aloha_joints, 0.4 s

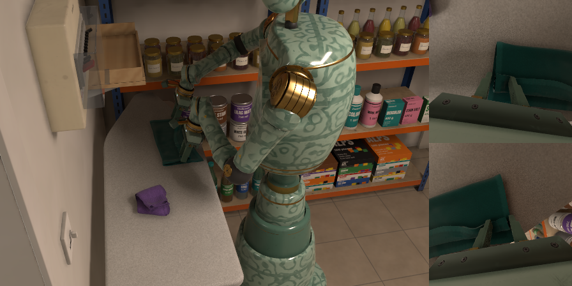R joints 37 54 -60 110 65 -80 62, 441 -258 906, 34 8 -94, 24 -97 0, 37. L joints 26 0 -59 99 49 -133 120, 377 -9 905, 33 10 -94, 23 -97 -2, 37. Torso joints 431. Base. Camera 203 1281 1893, 4 -81 -58, -100 -5 1
[0.455, 0.005, -1.029, 1.727, 0.856, -2.323, 2.094, 0.34, 0.644, 0.934, -1.039, 1.928, 1.129, -1.397, 1.089, 0.34, 0.431, 0.000, 0.000, 0.000]

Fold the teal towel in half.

[0.427, -0.005, -1.047, 1.780, 1.026, -2.466, 2.238, 0.34, 0.643, 0.992, -1.057, 2.005, 1.242, -1.496, 1.142, 0.31, 0.431, 0.000, 0.000, 0.000]
